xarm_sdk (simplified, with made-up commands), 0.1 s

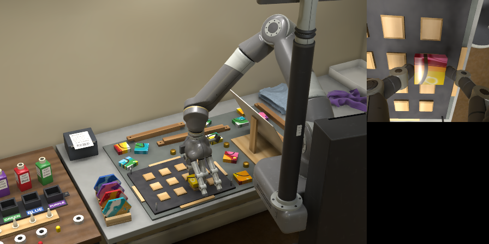R 439 274 68, -3 0 -100, -98 -19 2, 51, tips 0 -35 175, 30 125 157, 0 40 180, -30 125 157. Base. Camera -1204 769 1363, 82 -22 -52, -27 -96 -1
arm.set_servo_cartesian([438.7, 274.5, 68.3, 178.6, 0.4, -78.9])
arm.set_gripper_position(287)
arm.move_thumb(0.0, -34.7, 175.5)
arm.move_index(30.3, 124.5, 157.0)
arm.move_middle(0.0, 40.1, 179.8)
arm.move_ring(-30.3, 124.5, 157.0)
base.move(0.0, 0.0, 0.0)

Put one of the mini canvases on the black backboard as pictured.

arm.set_servo_cartesian([439.2, 273.5, 57.0, 178.1, 0.7, -78.9])
arm.set_gripper_position(205)
arm.move_thumb(0.0, -28.7, 174.1)
arm.move_index(30.3, 124.5, 157.1)
arm.move_middle(0.0, 32.1, 178.6)
arm.move_ring(-30.3, 124.5, 157.1)
